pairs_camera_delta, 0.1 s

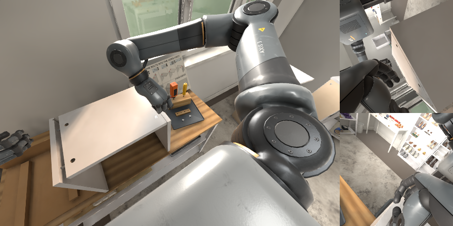R -35 -28 486, 4 46 89, 76 56 -33, 0, tips 17 34 107, 25 57 108, 6 44 74, -13 41 66. L -474 77 363, 15 -59 79, -98 -19 5, 56, tips 17 -12 123, 27 -84 124, 6 -84 125, -16 -84 121. Base. Head -33 54. Camera 1519, 0 -59 -80

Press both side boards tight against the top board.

R: position x=+6 y=-11 z=+5 rotation rx=+1.5 ry=-3.6 rz=-9.1 thumb thumb_x=+0 thumb_y=+1 thumb_z=-1 index index_x=+0 index_y=-1 index_z=+0 middle middle_x=+0 middle_y=+0 middle_z=+1 ring ring_x=+0 ring_y=+0 ring_z=+1 | L: position x=+0 y=+4 z=+5 rotation rx=-4.5 ry=+4.6 rz=-4.7 grip=+1 thumb thumb_x=+0 thumb_y=+2 thumb_z=+0 index index_x=+0 index_y=+1 index_z=+0 middle middle_x=+0 middle_y=+0 middle_z=+0 ring ring_x=+0 ring_y=+0 ring_z=+0 | base forward=+0 left=+0 turn_left=+0.0
